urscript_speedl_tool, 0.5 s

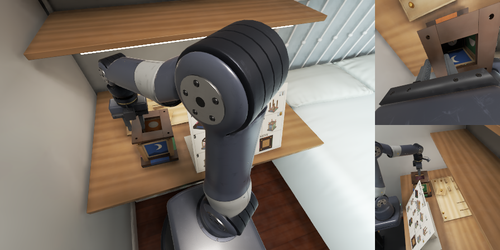R -187 460 342, -2 100 -7, 97 3 23, 35. Base. Camera 655, 0 80 60, 100 0 0

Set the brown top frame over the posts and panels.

speedl(in_tool([-0.001, 0.001, 0.007, 0.00, 0.00, 0.00]), a=5)
rq_move(255)
set_base([0.000, 0.000, 0.000])
